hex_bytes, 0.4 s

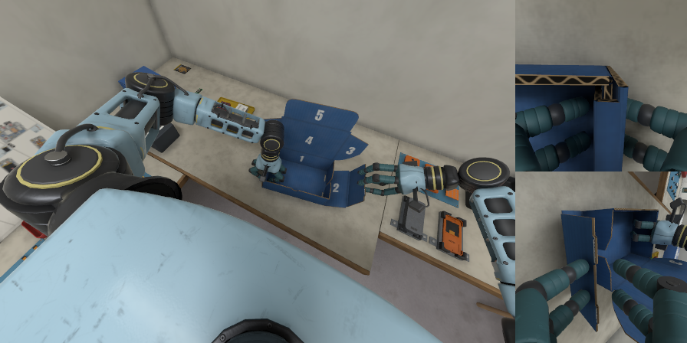R 329 484 215, -73 65 24, -62 -76 20, 23, tips 19 -19 131, 19 20 131, -19 19 131, -19 -20 131. L 35 604 285, -3 99 -11, -95 1 30, 19, tips 19 18 109, 19 -18 109, -19 -17 109, -19 18 109. Base. Head 29 63. Camera 602, 0 89 46, 100 0 0

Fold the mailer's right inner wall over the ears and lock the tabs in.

802AA29B4800800800CB78007F9811800800800800800800800800800800800800800800800D2F800800800800800800800800800800800800800800800800800
